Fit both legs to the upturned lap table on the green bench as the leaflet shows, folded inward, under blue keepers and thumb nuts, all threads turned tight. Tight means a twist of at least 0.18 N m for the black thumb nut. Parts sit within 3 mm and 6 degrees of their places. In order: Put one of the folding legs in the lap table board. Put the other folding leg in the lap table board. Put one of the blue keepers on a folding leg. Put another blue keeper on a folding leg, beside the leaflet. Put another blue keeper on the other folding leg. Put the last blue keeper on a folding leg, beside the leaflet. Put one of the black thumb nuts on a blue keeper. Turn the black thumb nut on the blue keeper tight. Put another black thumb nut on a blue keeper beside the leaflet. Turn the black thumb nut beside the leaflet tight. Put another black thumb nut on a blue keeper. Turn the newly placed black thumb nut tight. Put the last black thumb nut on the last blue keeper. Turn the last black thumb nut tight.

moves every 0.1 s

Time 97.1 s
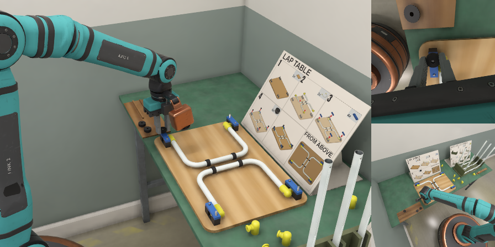C532 R478697553500600500585500553024

hold
hold
hold
R500499499500522499500
R500499499500540499500
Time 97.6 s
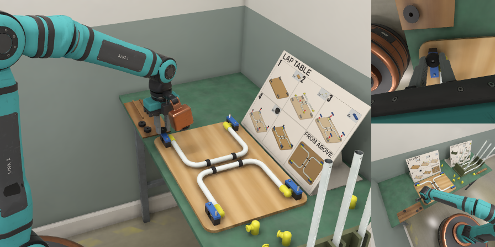C532 R478697553500600500587500550024

R500499499500542499500
hold
hold
hold
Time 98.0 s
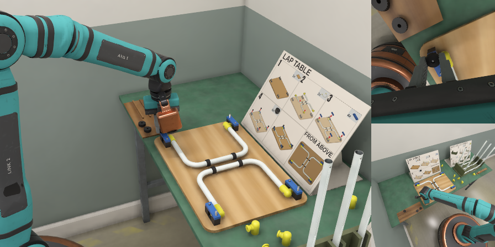C532 R478697553500600500598500517024

hold
hold
R500499499500501500513
hold
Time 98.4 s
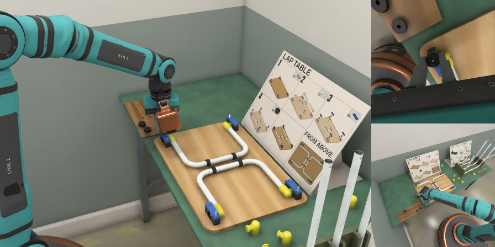C532 R478697553500600500599500516034

hold
hold
R499496499
R499488500
R497478502500498500500
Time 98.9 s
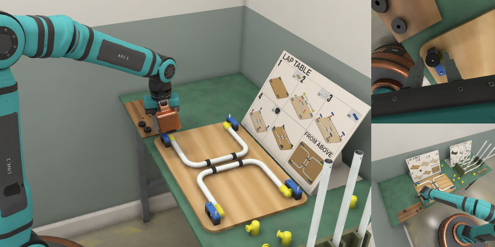C532 R478696553500600500599500515037

R486469512500487500500
R473468525500474500500
R461484536500462500500
R457504541500458500500
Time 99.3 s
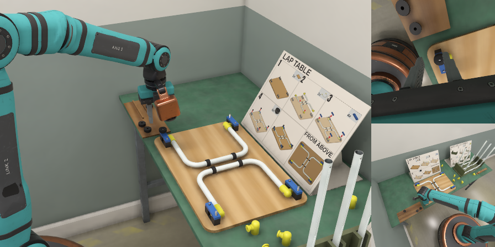C532 R472688558500600500594500534037

R465521533500466500500
R477527521500478500500
R488522509
hold
